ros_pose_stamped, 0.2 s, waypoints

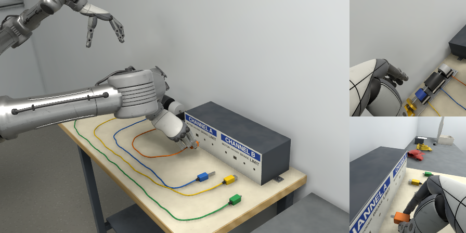R 692 -61 54, 49 8 -87, 16 -99 0, 5, tips 16 35 134, 17 63 135, 7 48 69, -11 45 61. L 543 349 317, 0 0 -100, -100 0 0, 104, tips 9 10 133, 25 -112 135, 7 -113 135, -11 -113 131. Camera 302 -1044 703, 29 84 -46, 93 -37 -8
right_pose: {position: {x: 0.6921, y: -0.0613, z: 0.0538}, orientation: {x: -0.964, y: -0.080, z: -0.254, w: 0.021}}
right_gripper: {position: 0.0048}
right_thumb: {thumb_x: 0.0159, thumb_y: 0.0346, thumb_z: 0.1341}
right_index: {index_x: 0.0172, index_y: 0.0634, index_z: 0.1352}
right_middle: {middle_x: 0.0072, middle_y: 0.0477, middle_z: 0.0692}
right_ring: {ring_x: -0.0107, ring_y: 0.0455, ring_z: 0.0613}
left_pose: {position: {x: 0.5428, y: 0.3493, z: 0.3173}, orientation: {x: 0.707, y: -0.707, z: 0.000, w: 0.001}}
left_gripper: {position: 0.1037}
left_thumb: {thumb_x: 0.0088, thumb_y: 0.0099, thumb_z: 0.1331}
left_index: {index_x: 0.0249, index_y: -0.1125, index_z: 0.1348}
left_middle: {middle_x: 0.0065, middle_y: -0.1126, middle_z: 0.1353}
left_ring: {ring_x: -0.0114, ring_y: -0.1132, ring_z: 0.1313}

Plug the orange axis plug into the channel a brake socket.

right_pose: {position: {x: 0.7073, y: -0.0562, z: 0.0528}, orientation: {x: -0.963, y: -0.082, z: -0.256, w: 0.022}}
right_gripper: {position: 0.0000}
right_thumb: {thumb_x: 0.0169, thumb_y: 0.0433, thumb_z: 0.1317}
right_index: {index_x: 0.0182, index_y: 0.0545, index_z: 0.1328}
right_middle: {middle_x: 0.0071, middle_y: 0.0482, middle_z: 0.0686}
right_ring: {ring_x: -0.0107, ring_y: 0.0467, ring_z: 0.0603}
left_pose: {position: {x: 0.5433, y: 0.3481, z: 0.3175}, orientation: {x: 0.707, y: -0.707, z: 0.000, w: 0.001}}
